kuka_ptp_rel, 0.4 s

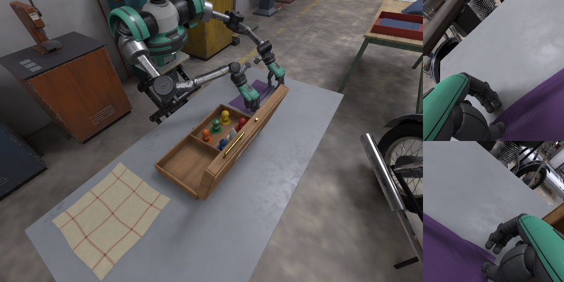R joints 58 13 -62 82 18 -80 59, 587 7 27, 0 1 -100, 100 -5 0, 20, tips 15 29 124, 24 64 126, 6 64 125, -10 41 66, -21 39 60. L joints 61 53 -66 90 46 -54 39, 601 260 15, 0 0 -100, -100 5 0, 21, tips 15 -28 124, 24 -65 125, 6 -64 125, -10 -40 66, -21 -39 60. Torso joints 242. Base. Camera 923 -733 681, -42 51 -75, 80 59 -5

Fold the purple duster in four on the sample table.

R: PTP_REL {A1 2.10, A2 3.38, A3 1.88, A4 4.90, A5 8.51, A6 2.67, A7 -13.24}
R: GRIP(36.5)
R: SET_thumb({thumb_x 0.0, thumb_y -8.9, thumb_z -0.3})
R: SET_index({index_x -0.1, index_y 9.4, index_z 0.0})
R: SET_middle({middle_x 0.1, middle_y 9.0, middle_z -0.3})
L: PTP_REL {A1 2.49, A2 2.14, A3 1.71, A4 1.72, A5 7.56, A6 -0.74, A7 -9.23}
L: GRIP(24.0)
L: SET_thumb({thumb_x -0.1, thumb_y -1.5, thumb_z -0.1})
L: SET_index({index_x 0.0, index_y -1.1, index_z 0.1})
L: SET_middle({middle_x 0.0, middle_y -2.1, middle_z 0.0})
